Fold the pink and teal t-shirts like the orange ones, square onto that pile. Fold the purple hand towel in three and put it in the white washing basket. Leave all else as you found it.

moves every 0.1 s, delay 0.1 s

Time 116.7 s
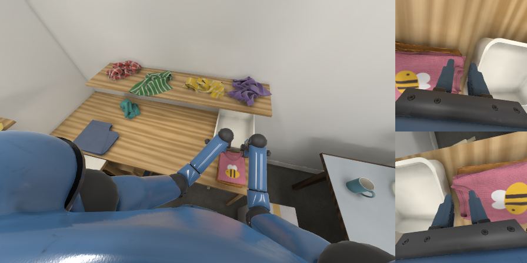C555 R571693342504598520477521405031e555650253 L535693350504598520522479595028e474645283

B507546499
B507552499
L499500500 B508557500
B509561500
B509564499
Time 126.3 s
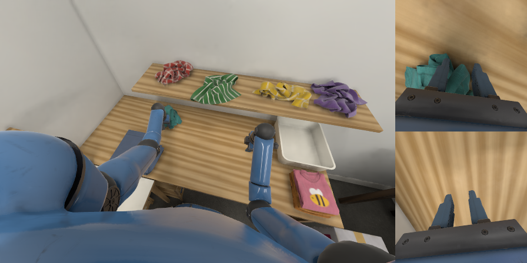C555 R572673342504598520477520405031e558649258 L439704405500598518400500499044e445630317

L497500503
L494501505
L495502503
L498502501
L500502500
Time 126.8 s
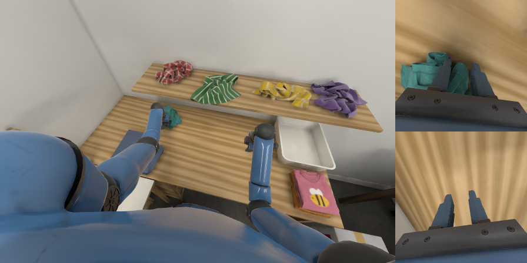C555 R572673342504598520477520405031e558649258 L437705407500598517400500499039e444628319

L500502500
L500503499
L500503499
hold
L500503499500500500495
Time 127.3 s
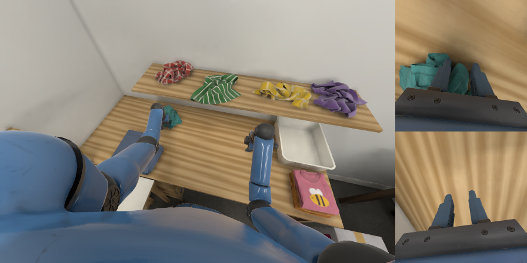C555 R572673342504598520477521405031e558649258 L437706407500598518400500499039e444628320

hold
hold
R500500500
L500503499499500501497
hold
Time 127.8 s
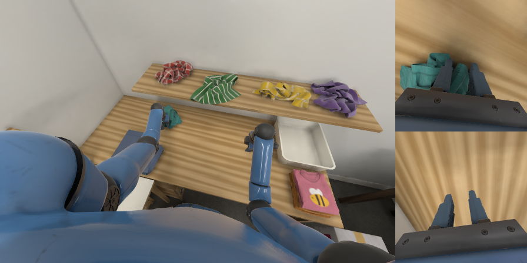C555 R572673342504598520477521405031e558649258 L437706407500598518400500499034e444628320

L499503499500500501495
hold
L500504499
hold
L500503499500500500495
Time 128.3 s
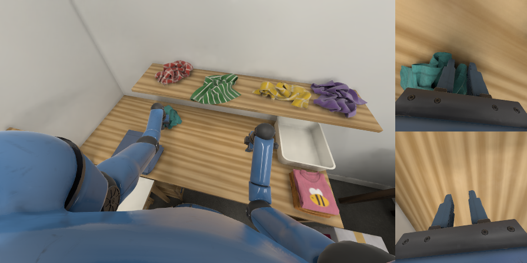C555 R572673342504598520477521405031e558649258 L437706407500598518400500499026e444628320

hold
hold
hold
L499503499499500501495
L500503499
hold
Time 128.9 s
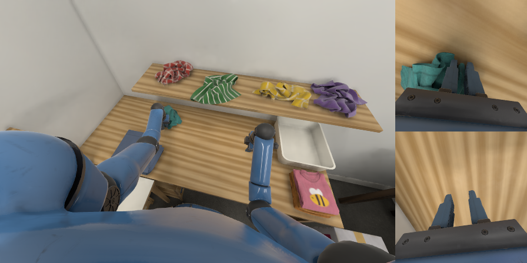C555 R572673342504598520477521405031e558649258 L438706407500599517400500499017e444628320

hold
L500502499500500500495
hold
hold
hold
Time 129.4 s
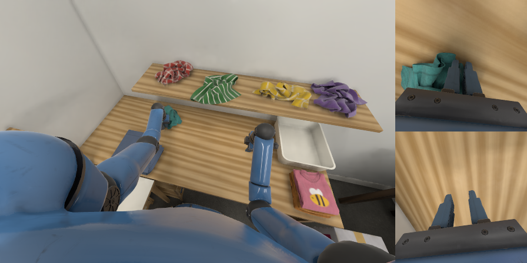C555 R572673342504598520477520405031e558649258 L438706407500599517400500499012e444628320

L500502499500500501497
L500502499500500501497
L501503499500500500497
hold
L500502498
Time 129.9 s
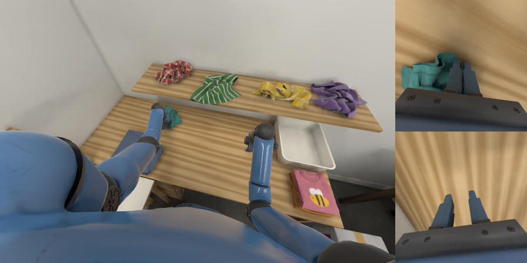C555 R572673342504598520477521405031e558649258 L438706407500598517400500499007e444628320

hold
L500503499
hold
hold
hold
hold
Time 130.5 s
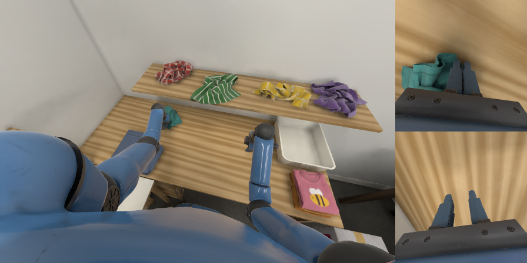C555 R572673342504598520477521405031e558649258 L438706407500598517400500499007e444628319

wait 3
L502491495503500500500
L504481489507501500500
L506476486509501501500
L509475484509501501500
L512476483509502500500
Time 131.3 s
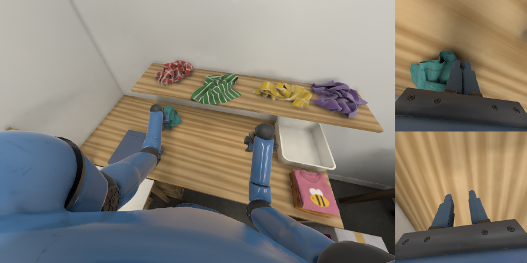C555 R572673341504598520477520405031e558648258 L440698402500596527400499500007e446640304

L515479481508504499500
L519481479507504499500
L523481477506504499500
L527481476506505499500
L528482475507504500500
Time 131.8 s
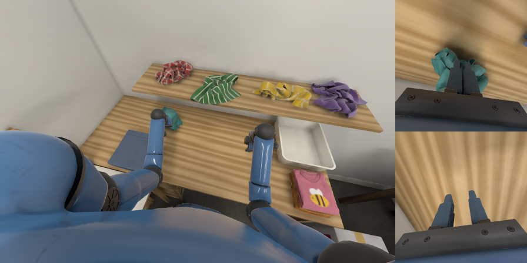C555 R572673341504598520477520405031e558648258 L450686390503591540400500507007e449648286

L529482475507504500500
L530482478507504499500
L529481481506504499500
L527480483506505499500
L526479485506505499500
